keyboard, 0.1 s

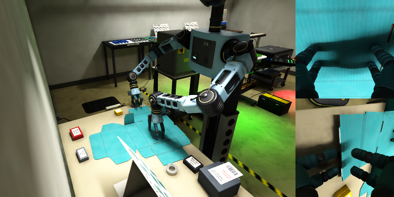R -73 663 1164, 21 84 -50, 32 -55 -77, 21, tips 19 -19 110, 19 18 110, -19 18 110, -19 -18 110. L 45 674 883, 0 100 0, 36 0 -93, 98, tips 19 57 131, 19 -57 131, -19 -56 131, -19 56 131. Base. Camera 689, 0 46 89, 100 1 0

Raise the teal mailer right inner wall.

R> d1 f2 s2 z18 L> x15
